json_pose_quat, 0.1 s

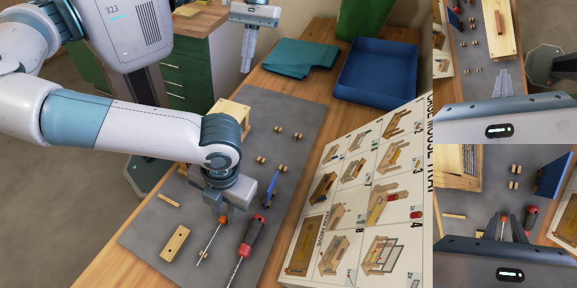R 710 -133 841, 0 0 -100, 93 36 0, 32. L 455 171 989, 12 -32 -94, -93 -36 0, 0. Base. Camera 904 -269 1362, -55 38 -75, 63 78 -7
{"right": {"position": [0.710, -0.133, 0.841], "rotation": [0.002, -0.566, -0.824, 0.001], "gripper": 0.032}, "left": {"position": [0.455, 0.171, 0.989], "rotation": [0.097, 0.812, -0.558, 0.142], "gripper": 0.000}, "base": [0.000, 0.000, 0.000]}

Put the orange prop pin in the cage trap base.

{"right": {"position": [0.710, -0.134, 0.828]}, "left": {"position": [0.486, 0.090, 0.976], "rotation": [0.097, 0.812, -0.558, 0.143]}}
